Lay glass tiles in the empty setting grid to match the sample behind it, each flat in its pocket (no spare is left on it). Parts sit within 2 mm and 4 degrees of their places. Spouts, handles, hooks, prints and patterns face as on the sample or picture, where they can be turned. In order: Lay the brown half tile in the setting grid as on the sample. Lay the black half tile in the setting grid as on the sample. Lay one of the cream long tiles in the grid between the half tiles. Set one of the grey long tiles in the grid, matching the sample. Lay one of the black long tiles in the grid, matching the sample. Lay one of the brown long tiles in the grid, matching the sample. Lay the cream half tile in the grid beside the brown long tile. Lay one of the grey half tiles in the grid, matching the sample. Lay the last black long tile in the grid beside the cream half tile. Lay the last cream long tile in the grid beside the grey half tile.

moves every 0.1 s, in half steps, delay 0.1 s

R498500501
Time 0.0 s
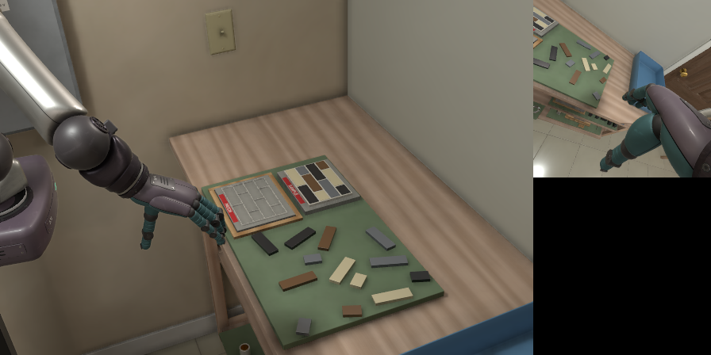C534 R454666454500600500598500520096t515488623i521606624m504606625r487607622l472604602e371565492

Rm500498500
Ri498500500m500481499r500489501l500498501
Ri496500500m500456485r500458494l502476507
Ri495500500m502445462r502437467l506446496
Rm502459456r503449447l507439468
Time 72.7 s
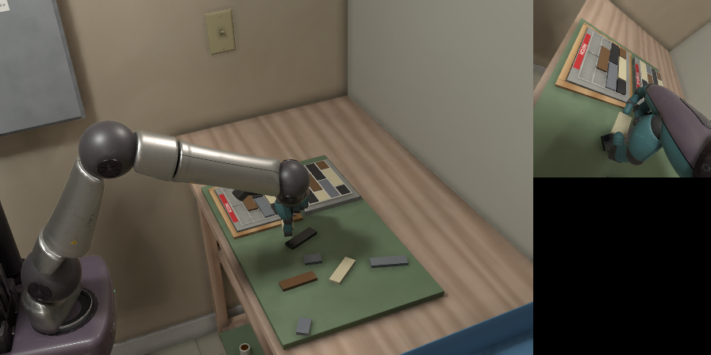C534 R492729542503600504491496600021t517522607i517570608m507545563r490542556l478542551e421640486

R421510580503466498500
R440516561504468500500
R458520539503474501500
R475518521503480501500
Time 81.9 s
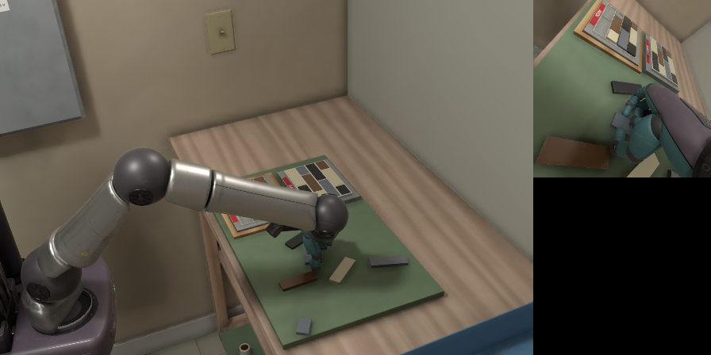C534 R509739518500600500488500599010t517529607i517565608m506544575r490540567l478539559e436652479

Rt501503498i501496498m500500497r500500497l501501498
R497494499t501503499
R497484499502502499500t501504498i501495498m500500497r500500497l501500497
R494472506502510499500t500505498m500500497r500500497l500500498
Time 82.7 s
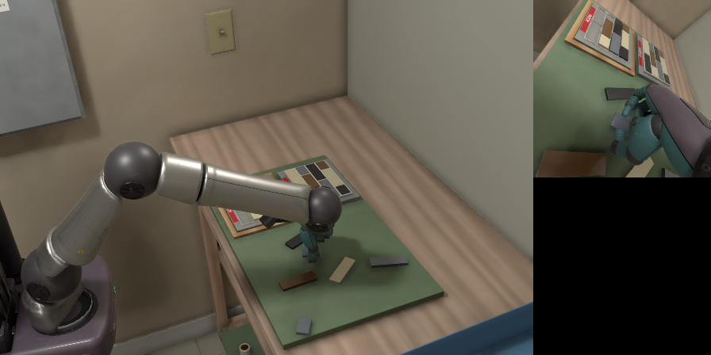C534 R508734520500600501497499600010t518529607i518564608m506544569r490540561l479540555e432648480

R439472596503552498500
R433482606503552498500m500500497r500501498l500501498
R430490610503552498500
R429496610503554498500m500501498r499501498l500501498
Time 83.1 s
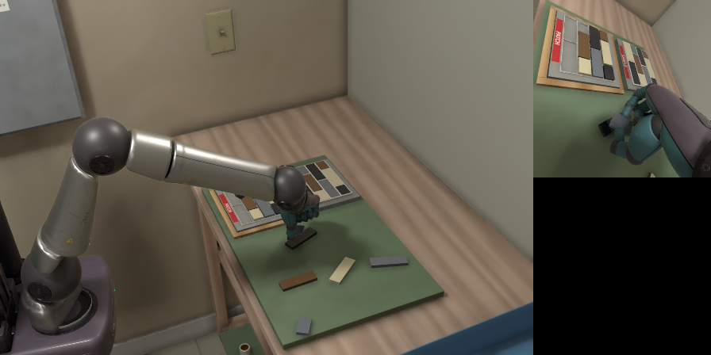C534 R498729537502600502529497596010t518529607i518564608m506544565r491540558l479541552e416637488

R427498611503554498500
R429498610503552496500
R429498608503550496500t500507497m500500499r500502499
R434498603503548496500
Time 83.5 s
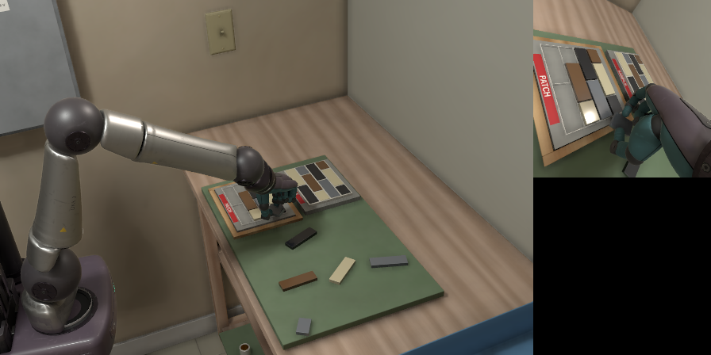C534 R487729555503600502555496583011t518529607i518564608m506545563r490541556l479542551e404632496

R438496594503544496500
R444496588503542496500e448494559
R447496582504540495500e451498559
R451498577504538495500e453502563
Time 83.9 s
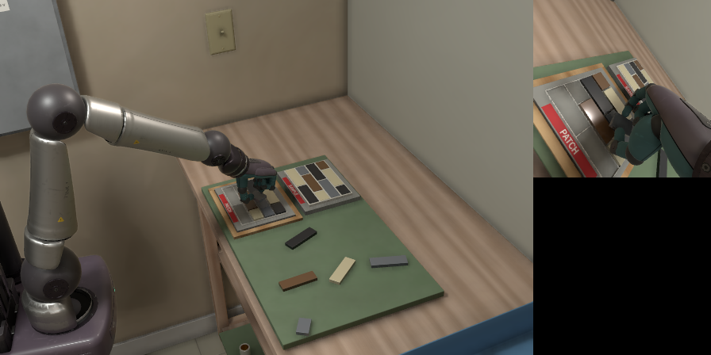C534 R478729570506600501574495567011t517529607i518564608m506545563r490543556l479542551e396631506

R454500574503538496500e454506565
R457506567503540496500
R462512560503544496500
R471514546503540496500
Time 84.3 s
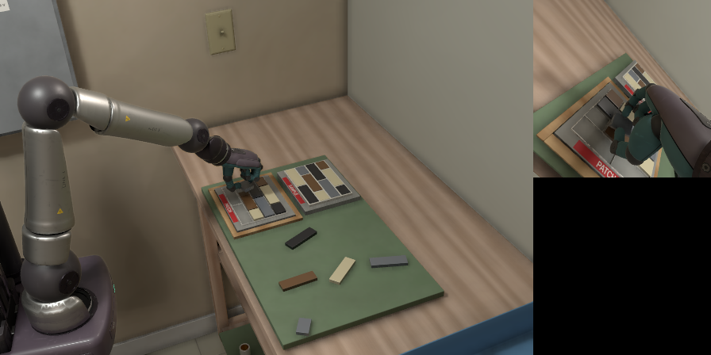C534 R472730580507600501585493553011t517529607i518564608m506545563r490543556l479542551e390631514

R480514530503532496500
R489512513501520497500
hold
hold
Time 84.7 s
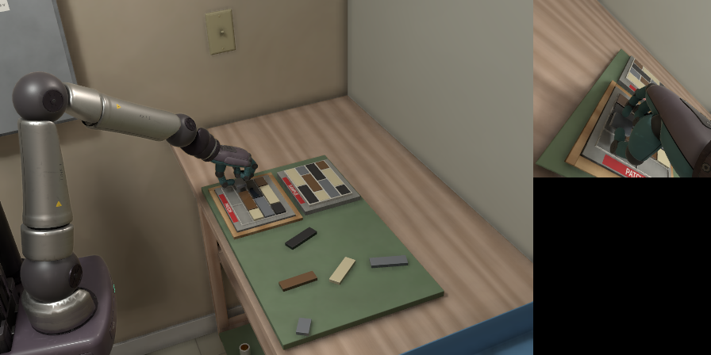C534 R468733586509600501593491535011t517529607i518564608m506545563r490543556l479542551e384634524

hold
hold
R499502498
R501506497498498501500
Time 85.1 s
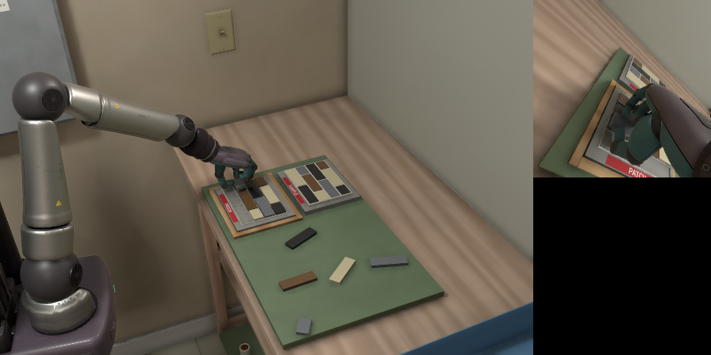C534 R468733586509600500594491534011t517529607i518564608m506545563r490543556l479542551e384634524

R503508496
R501508497
R499508498
R497506499
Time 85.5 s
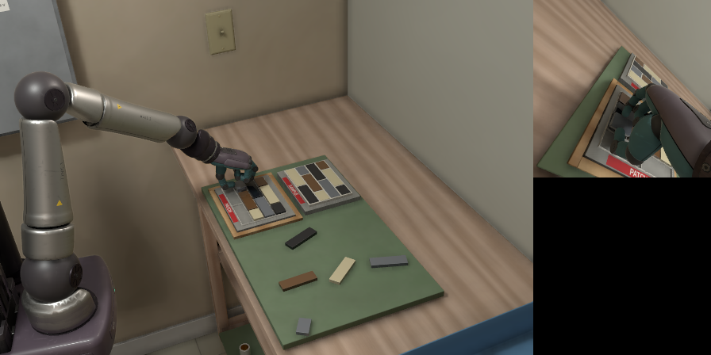C534 R468734586509600500593492535011t517529607i518564608m506545563r490543556l479542551e385634525

R497506499
hold
R499502498
hold
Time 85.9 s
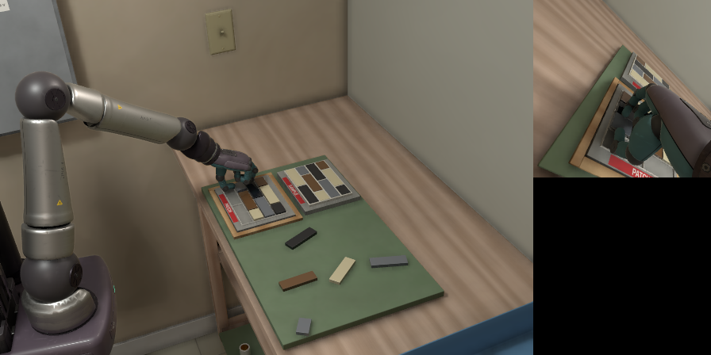C534 R468735586509600499593492535011t517529607i518564608m506545563r490543556l479542551e385635526

hold
hold
Rt500505497i500495498
R499498498t500502499i500498499
R499494498t500499500i500501500
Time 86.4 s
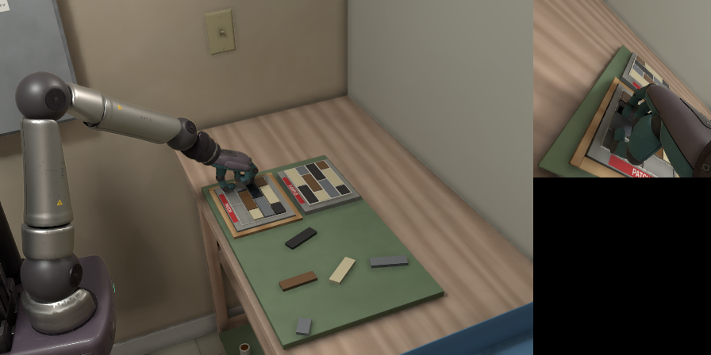C534 R468735587509600500593492535011t517529607i518564608m506545563r490543556l479542551e385635526

R500490496501504502500t500496501i500503500
R505482488501516502500i500504500
R514478476501528502500t500498500m500499504r500498502l500499501
R528476459501540502500m500499506r500498506l500498505
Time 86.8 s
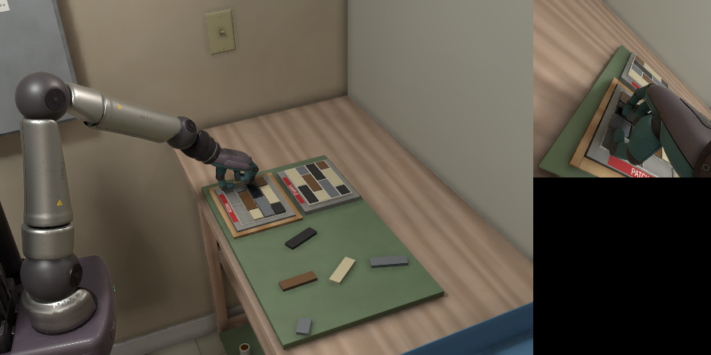C534 R469734586508600500595493531016t517525608i518567608m506545563r490543556l479542551e384635525

R541480443501546502500t500500499m500500507r500500505l500499504
R554484424500550504500m500500506r500499503l500499503
R563488412500552504500m500500505r500500502l501498503
R568492405502554503500m500500504r500500502l501498503
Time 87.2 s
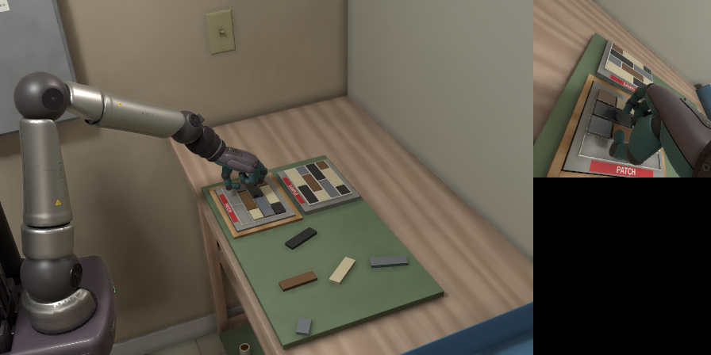C534 R474731578506600498599494510016t517525607i517568608m506544570r490541561l478540555e384635526

R569496402502554503500r500500502
R569498402502554503500r500500502
R569500402502552503500r500500502l500501501
R569498402501552502500r500500502
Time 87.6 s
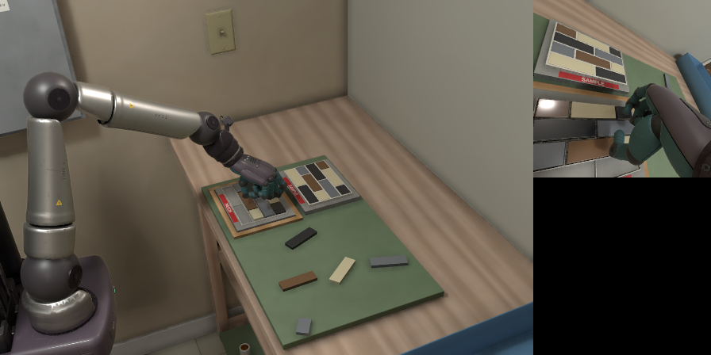C534 R486731562503600498597497477016t517525607i518568608m506544574r490541564l479538558e390637530

R569500402501552502500l500501501
R567502406503552501500
R562506413503552501500r500500501
R551514426503550501500
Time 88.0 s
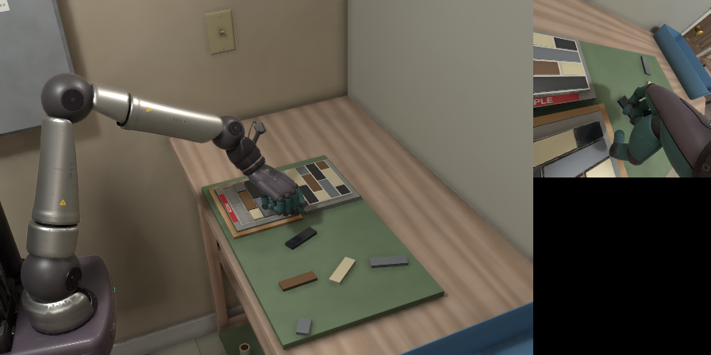C534 R496731548501600498588498453016t517525607i517568608m506544574r490541565l479539559e395640532

R539522442503548501500
R524528461503538501500
R514526476503528501500
R507518487
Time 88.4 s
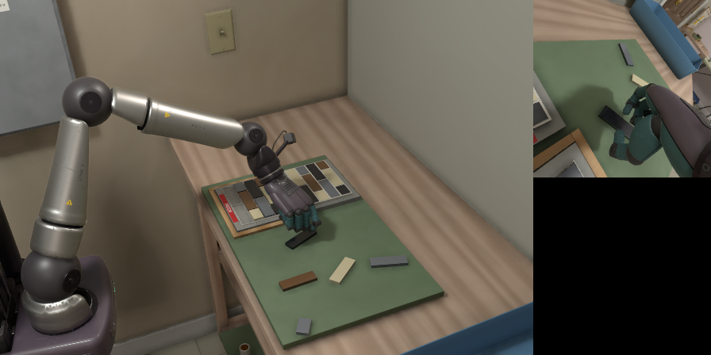C534 R503734538500600500573500431016t517525607i517568608m506544574r490541566l479539559e402644537

R501510493500508500500
hold
R499500498
hold
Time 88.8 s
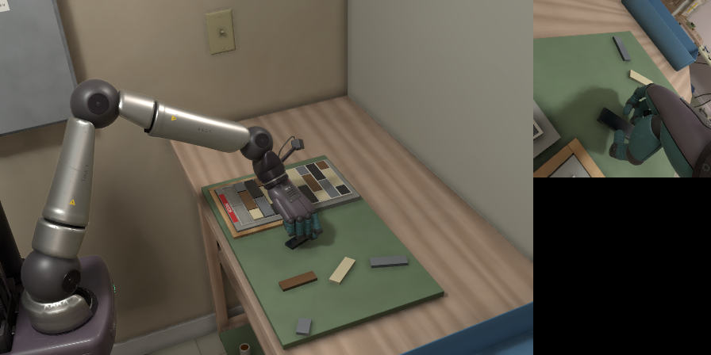C534 R504736537500600500568500426016t517525607i517568608m506544574r490541566l479539559e405646539

hold
R498504497
R498510497
R497514495501500502500
R498514497
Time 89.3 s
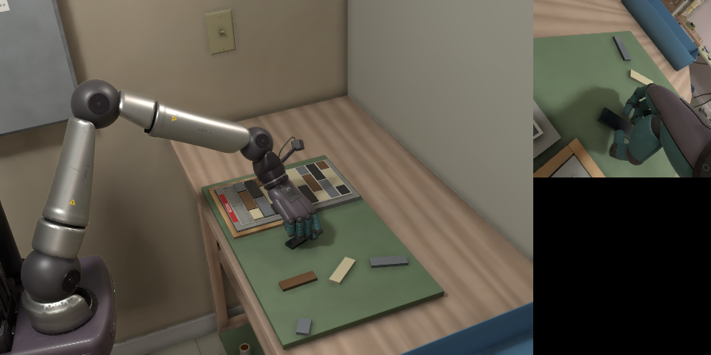C534 R504737537500600500568500426016t517525607i517568608m506544574r490541566l479539559e405647539

hold
hold
hold
hold
